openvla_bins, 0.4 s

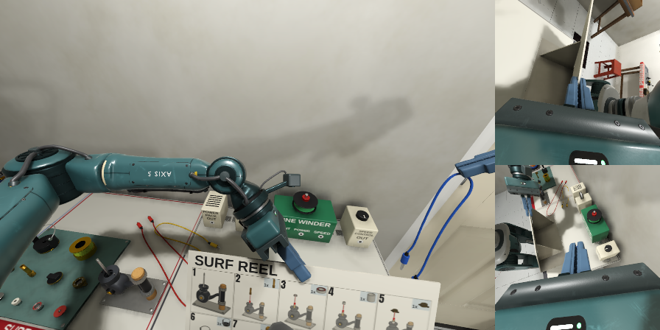R 406 7 349, -71 41 57, 31 -54 78, 2. L 93 182 327, 61 79 -1, -12 8 -99, 3. Base. Camera 591, 0 -83 -56

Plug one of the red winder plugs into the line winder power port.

128 128 128 128 128 128 0 128 128 128 128 128 128 0 128 128 128
